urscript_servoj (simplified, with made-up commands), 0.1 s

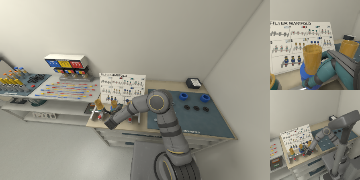R joints -19 47 50 115 66 -71 11, 392 369 927, 44 54 -72, 79 -62 1, 66, tips 13 -1 105, 18 78 106, 4 78 105. Torso joints 578. Base. Camera 19 168 1551, 68 8 -73, 11 -99 0
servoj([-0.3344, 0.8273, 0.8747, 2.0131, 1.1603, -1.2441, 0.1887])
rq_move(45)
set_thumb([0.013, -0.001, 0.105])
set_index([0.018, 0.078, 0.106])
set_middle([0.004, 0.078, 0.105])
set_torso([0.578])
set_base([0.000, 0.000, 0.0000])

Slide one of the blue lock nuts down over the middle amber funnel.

servoj([-0.3344, 0.8307, 0.8730, 2.0126, 1.1624, -1.2429, 0.1886])
rq_move(93)
set_thumb([0.013, 0.007, 0.106])
set_index([0.017, 0.078, 0.105])
set_middle([0.004, 0.077, 0.105])
